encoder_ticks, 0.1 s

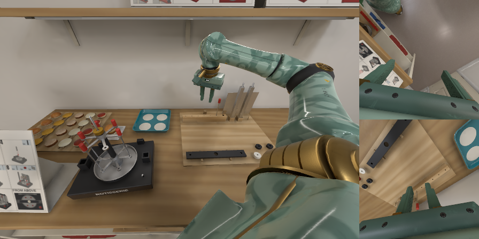R joints 122 79 -103 108 135 -128 140, 408 -463 1151, 7 -15 -99, 92 39 0, 29. L joints 124 63 -96 50 149 -150 48, 450 601 1245, 0 0 -100, -1 100 0, 110. Torso joints 382. Base. Head -40 40. Camera 116 -55 1429, 59 -50 -64, -65 -76 0
3433,2945,878,3271,3579,596,3639,29,3460,2764,951,2617,3738,345,2591,110,382,0,0,2048,1591,2500

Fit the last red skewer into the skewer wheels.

3402,2964,880,3170,3528,613,3598,29,3459,2763,952,2616,3737,345,2590,110,382,0,0,2048,1590,2500
